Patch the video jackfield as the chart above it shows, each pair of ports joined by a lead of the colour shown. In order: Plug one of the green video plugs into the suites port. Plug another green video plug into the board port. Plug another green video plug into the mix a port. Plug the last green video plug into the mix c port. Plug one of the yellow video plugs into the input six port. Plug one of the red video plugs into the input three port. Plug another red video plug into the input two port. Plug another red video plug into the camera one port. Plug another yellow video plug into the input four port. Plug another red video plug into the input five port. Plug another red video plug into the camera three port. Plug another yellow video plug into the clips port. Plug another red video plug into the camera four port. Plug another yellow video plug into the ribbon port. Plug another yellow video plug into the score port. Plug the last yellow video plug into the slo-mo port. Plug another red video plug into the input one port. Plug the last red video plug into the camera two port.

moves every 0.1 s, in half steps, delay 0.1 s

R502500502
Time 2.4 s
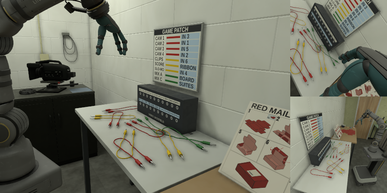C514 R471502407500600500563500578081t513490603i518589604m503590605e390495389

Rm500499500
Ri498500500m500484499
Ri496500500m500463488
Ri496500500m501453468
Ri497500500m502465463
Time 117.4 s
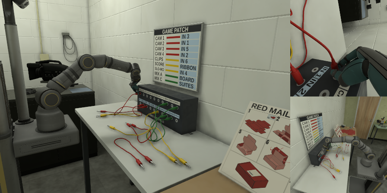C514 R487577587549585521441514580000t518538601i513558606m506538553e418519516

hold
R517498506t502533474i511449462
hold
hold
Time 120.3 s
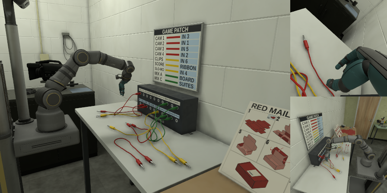C514 R455579579491599489460506592017t513519604i513560606m506536562e411514517

R446570471485518558500
R448572473489518556500
R450574476490516550500
R457572479494514543500
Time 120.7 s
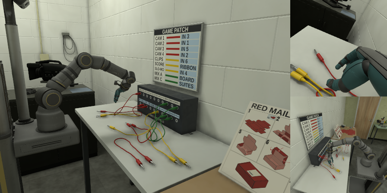C514 R445591574458590484469502595017t513519604i513560606m506536562e416519518

R468558484494510531500
R482534488496506519500
hold
hold
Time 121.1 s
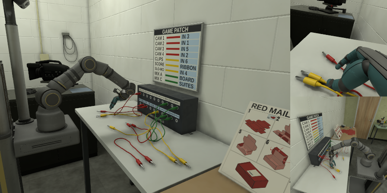C514 R439599572443581484474500597017t513519604i513560606m506536562e419522519

hold
R500500500
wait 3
R500500500
hold
hold
R484508498t500501500i500498499
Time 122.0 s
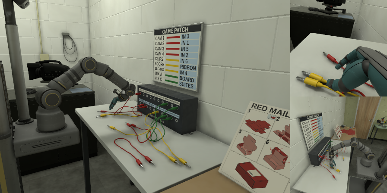C514 R439600572442580484474500597017t513519604i513560606m506536562e419523519

R469518498500498500500t500505499i501493498
R457524498t500501500i500497500
R457528498t500502500i500498500
R463528497t501509498i501492498m500500499
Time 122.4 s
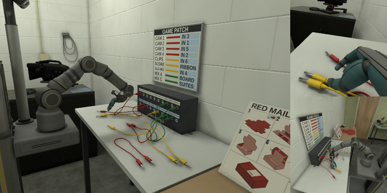C514 R434603572443580484473500596012t513521604i513556605m506536562e417521519

R471528496t500499500i500499500m499500501
R479524497t500506499i501494499m500500499
R486522498t499497501i499504501m500500501
R494518499
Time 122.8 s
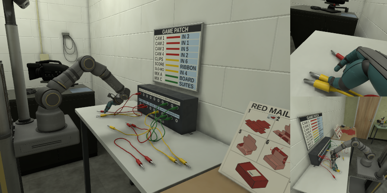C514 R429607571443580484473500596006t513525603i514551604m505536561e416521520

R498516500
R500514502
R498516502
R498514502
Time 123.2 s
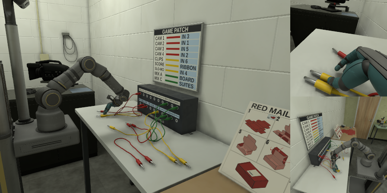C514 R428610571443580484473500596011t515522604i513555605m506536562e417522520

R498514502t497499500i500499500
Ri500497500
R498512500t496499500e499508508
R498508500i500497500
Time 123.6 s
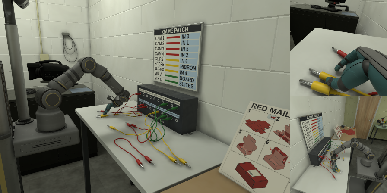C514 R428611572443580484473500596012t514521604i513554605m506536562e417523521

Rt499499500i500497500
hold
Ri500496500
hold
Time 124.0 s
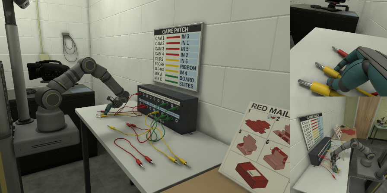C514 R428611572443580484473500596011t514520604i513551605m506536562e417523522

Ri500496500
Ri500496500
Ri500495500
Ri500495500
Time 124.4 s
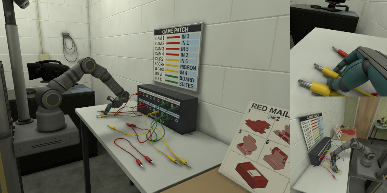C514 R428611572443580484473500596009t513520604i513548606m506536562e417523522

Ri501494499
Rt500508499i502491497m500500499
Rt501516496i503485493m500500497
Rt501522494i503482491
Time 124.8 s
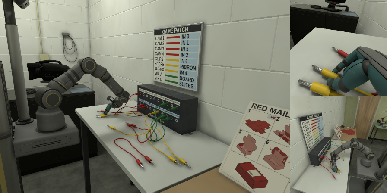C514 R428612572443580484473500596007t514521604i514544605m506536562e417523522

Rm500500497
Ri502482491m500500497
hold
Rm500500497
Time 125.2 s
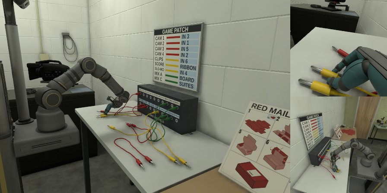C514 R428612572443580484473500596005t514522604i514544605m506537558e417523522

hold
hold
R504476497500512500500t501521493m500500498
R509450495500524498500
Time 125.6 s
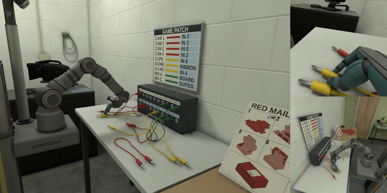C514 R428611572442580484474501597005t513522604i514544605m506537555e417523521

R521428493497538496500t501518495i503485493m500501498
R531420492495548495500t501511497i502490496
R541422491493552493500t501509498i501492497m500501499
R547428490491554493500
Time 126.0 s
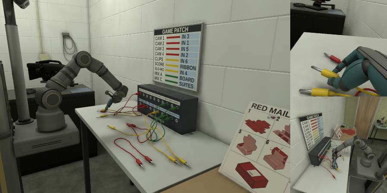C514 R433599571443582497499503600006t513522604i514545605m506538553e411512514

R553434489489556493500
R555440489487556494500
R557444489487556494500
R559448488487554494500
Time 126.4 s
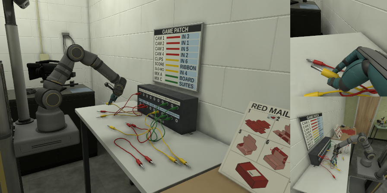C514 R442589570447584509531510595007t513522604i514545605m506538553e404505508

R561452488485554496500
R561454488486556498500
R561458490486556498500
R561460488488556500500
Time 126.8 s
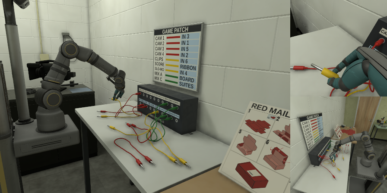C514 R452581568452586518559516579007t513522604i514545605m506538553e399502504

R559464486488556500500
R556470485490556501500t502510498
R553474485492556503500
R552478483494558503500
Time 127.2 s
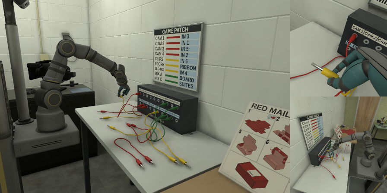C514 R461576566459587527581521555007t513522604i514545605m506538553e397501503

R550482481495558505500
R546486480497558504500e485498510
R544490480500558502500
R540496479502558502500
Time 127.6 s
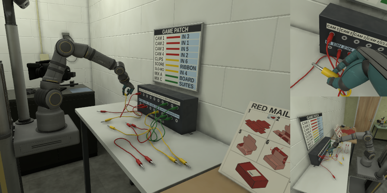C514 R469573564468587537594524525007t514522604i514545605m506538553e395500504

R537500477504556501500
R535506475504556499500
R533510474506556497500
R529514474506558497500
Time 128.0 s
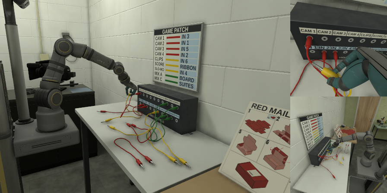C514 R476574560482586548597524494007t514522604i514545605m506538553e392500506

R525516473507558495500
R523520475507558493500
R521526473509556491500
R521528475509556491500t501511497
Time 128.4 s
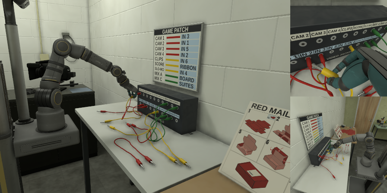C514 R480577556501584554591522464007t514522604i514545605m506538553e389501511

R523530475507556491500t501510497i501492497
R525534477507556489500t501511497i502491497
R528538480504556487500t501512497i502488496
R530542484504554487500t501510497i502490496
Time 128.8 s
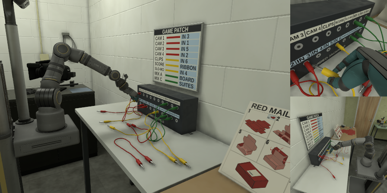C514 R485583552524581553576519437006t514523604i514546606m506538553e384508523

R533548490503550490500t501512497i502487495
R536554495503544492500t501514496i503486494
R536558501501534494500t501516495i503484493
R535556505501524496500t502518494i502482491
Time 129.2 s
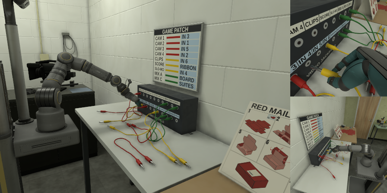C514 R491591551541579546558517420005t513523604i516545606m506538553e383522536

R525540505t502519493i501480490
Rt502513496i503486494
Rt501508498i501492497m500500499
hold
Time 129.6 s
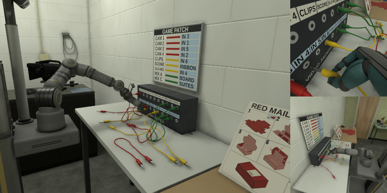C514 R494596552544578544553517417006t513523604i517545606m506538553e386528540

Ri498491496
Rt502508498
hold
hold
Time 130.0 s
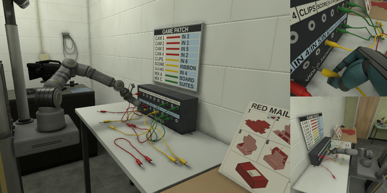C514 R494596552544578544553516417006t514523604i514546605m506538552e386528540

hold
hold
R502500500505494491500
R504500503508490487500
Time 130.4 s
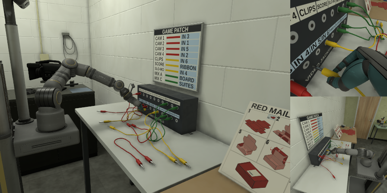C514 R494596552545577545554516418006t515523604i514545605m506538552e385527540

R505500505508490487500
R509500505t499509498i501491497
R511500505
R511500505
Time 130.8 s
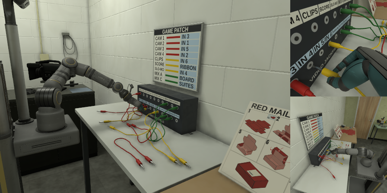C514 R495596553547573549559516421006t514523604i514546606m506538552e386526539

R511500505
R511500505
R511500505
R511500505
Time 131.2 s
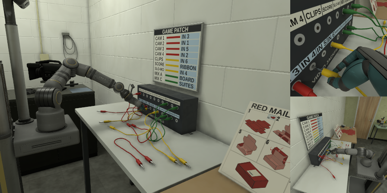C514 R497596554547573549559516421006t514523604i514546606m506538552e387527539

hold
hold
hold
hold
R506498501t501515496i503485494m500500501
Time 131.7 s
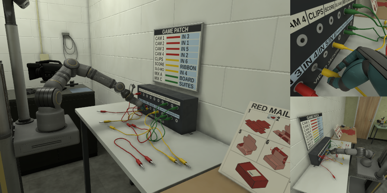C514 R498596554547573549559516421006t514523604i514546606m506538552e388528540

R511498507t502523492i505477489
R513498510t502524491i504476488
R514500512t503528488i504471483
R514498514t504532484i507468479
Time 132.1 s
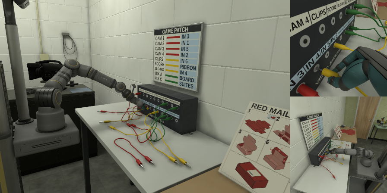C514 R499596555547573549558516420005t513524604i514545606m506538553e389529540

R514498518t505536480i509464474
R515498520t505539476i510461469
R515498522t506542473i511458464
R519498524t506543471i512457461
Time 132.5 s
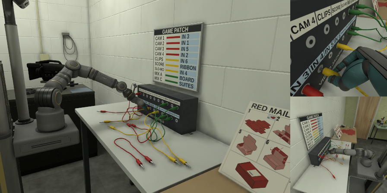C514 R500596557547573549558516420003t514527603i513547606m506538553e390531541

R523498523t507541472i513455459
R522500517t505537475i513452457
R518498514t505534476i514450455
R518498512
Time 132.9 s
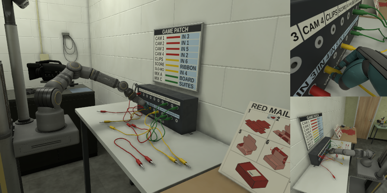C514 R502596559547574549558516420000t514533601i513552606m506538553e392532541

Rt505535475i513450459
hold
hold
hold
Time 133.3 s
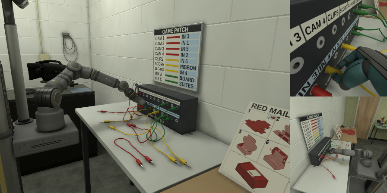C514 R502596560547574549558516420000t512534601i512553607m506538553e392533541

R514502496
R512502486
R510502483
R508502485t505528483i510457473
Rt501511496i503484495
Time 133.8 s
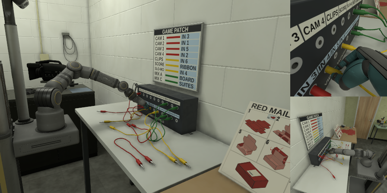C514 R502596559547573550559516421000t514532601i513552606m506538553e392531541

R511502491t499501499i500502500
R509500493t498503498i499505500
Rt499503498i499506500
Rt500503498i499505500
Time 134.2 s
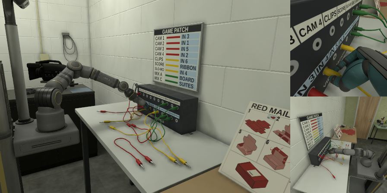C514 R503596558547573550559516421007t512526602i513553606m506538553e392531541

R505502495t500499500i499506500m500499502
Rt500494502i500506500m500498504
Rt501493502i501503499m500498504
Rt501493502i501501499m500500505
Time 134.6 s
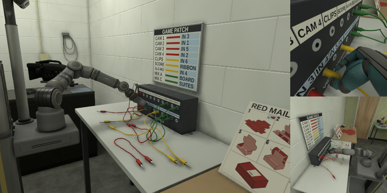C514 R504596558547573550559516421015t512521603i512560606m506536556e393531541

R497484492500496502500t500498501m500500505
R492454483499488504500t500501501m500501504
R490438469497474508500
R493440459494460515500t500502500
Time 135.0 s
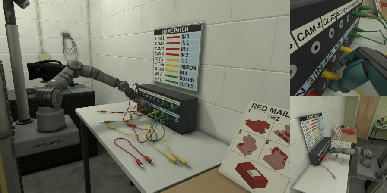C514 R503592557544574551561516423018t513518605i513560605m506536561e393524536

R500458452492450517500i500499500
R506472451490444519500m500500501
R510484452488440518500
R512492452488438516500e564466401
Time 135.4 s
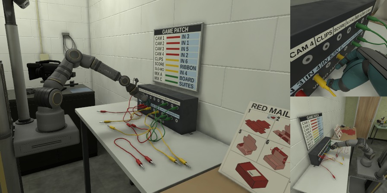C514 R502587549521580556578520441016t513519605i513559605m506537562e402510518

R510496450488436514500
R505500447487436510500
R498504442490436503500
R490506437495436495500
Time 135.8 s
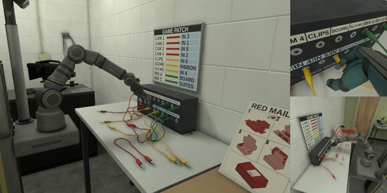C514 R502586541495585553593523471016t513519605i513559605m506537562e411507504

R480510428503436490500
R472510423510438483500
R465514420516440480500
R461518418521442479500
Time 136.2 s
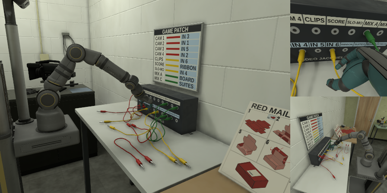C514 R498588529482584550598518506016t513519605i513559605m506537562e414505490

R462526422522444481500
R466534428522446483500
R474542439517450488500
R481548450513456490500
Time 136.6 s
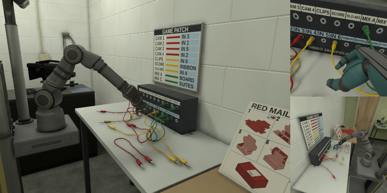C514 R492593517474580553592505538016t513519605i513559605m506537562e419509479

R487542465507466495500
R493526481504480497500
R497512492
hold
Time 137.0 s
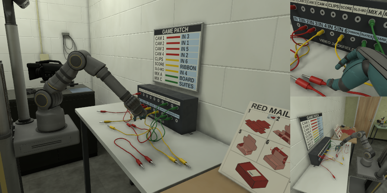C514 R489599511467579552584500554016t513519605i513559605m506537562e424514475

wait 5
R500500502
hold
hold
R494508515t500501500i500499500
R486516528t500506499i500495499m500500499
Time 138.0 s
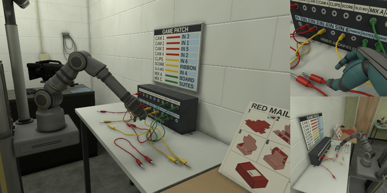C514 R489599511467579551584500554016t513519605i513559605m506537562e424514475

R481526539t500502500i500499500m499500500
R481528539t500504499i500497499
R484530532t501510497i501491498m500500498
R487528524t499500500i500501500m500500501
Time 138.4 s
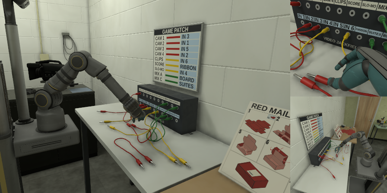C514 R486603517467579551584500555010t513523604i513556604m505537562e425514476

R490526517t500505499i500496499m500500499
R494522513t499495502i499504502m500500501
R497518508t500503500i500496500m500500499
R499516504t500496501i500503501m500500501
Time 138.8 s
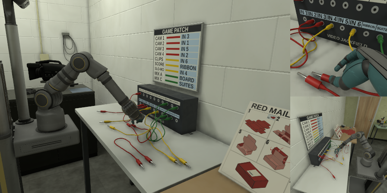C514 R485607520467579551584500555007t513526604i513554605m505537562e426515477

R500514502i500502500
R502514500
R502512500
Ri500499500
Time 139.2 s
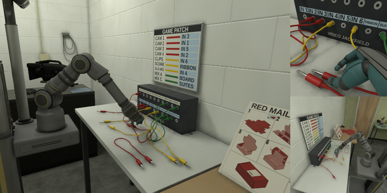C514 R485610521467579551584500555010t513523604i513556605m505537562e427517476

R502506500i500497500
Ri500497500
R500502500i500496500
Ri500496500
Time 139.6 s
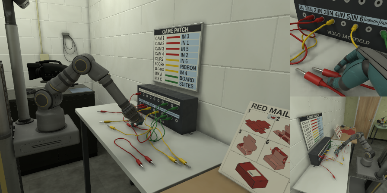C514 R485611521467579551584500555009t513523604i513553605m505537562e428517476

Ri500496500
Ri500496500
Ri500496500
Ri501495500
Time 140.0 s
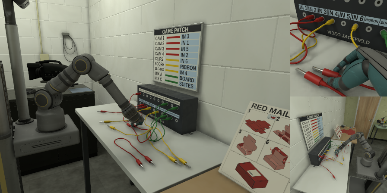C514 R485611521467579551584500554007t513523605i513549605m505537562e428517476

Rt500505499i501497499
Rt501513497i502491496m500500498
Rt502520493i503484492m500500497
Rt502520493i503482491
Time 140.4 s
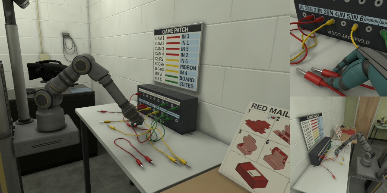C514 R485611521467579551584500554005t513524604i514547605m505537561e428517476

Rt502520493m500500497
hold
R502482502500504500500m500500497
R504448503498514500500
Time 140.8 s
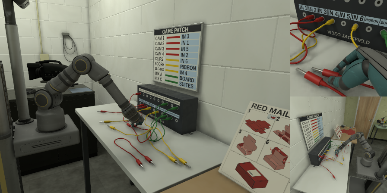C514 R485611521467579551584500554004t513525604i514547605m505537558e427517476

R511416511496526499500
R521398523490538499500m500500498
R535402536486546500500
R547418548482550500500
